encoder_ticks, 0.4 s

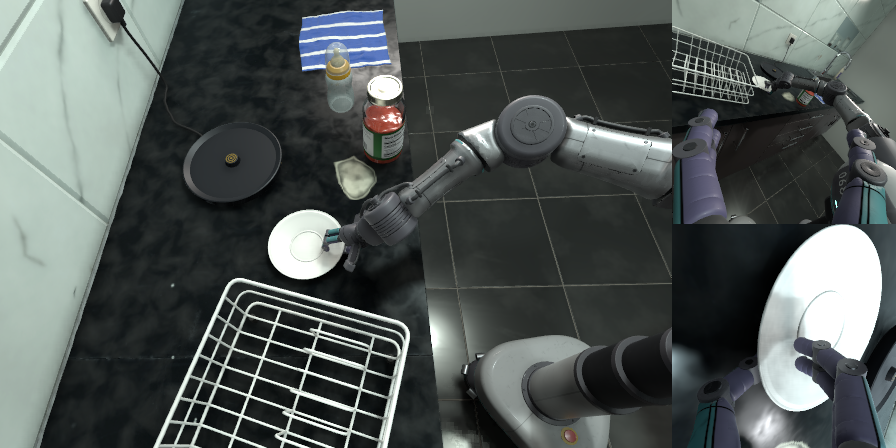R joints 99 72 54 68 -111 -43 63, 380 -535 19, 38 -45 -81, 52 -62 59, 14, tips 0 -14 96, 8 12 97, -8 12 97. L joints 130 66 71 111 -6 -45 53, 309 93 331, 11 -98 -18, -89 -18 42, 83, tips 0 50 96, 8 -49 97, -8 -49 97. Torso joints 424. Camera 524 -253 673, -24 -43 -87, -79 61 -8
3173,2864,2666,2819,783,1553,2765,14,0,-14,96,8,12,97,-8,12,97,3524,2796,2854,3306,1974,1539,2649,83,0,50,96,8,-49,97,-8,-49,97,424

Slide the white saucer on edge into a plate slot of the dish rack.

3172,2863,2666,2815,785,1555,2762,0,0,-6,96,8,4,97,-8,4,97,3524,2796,2854,3306,1974,1539,2648,83,0,50,96,8,-49,97,-8,-49,97,424
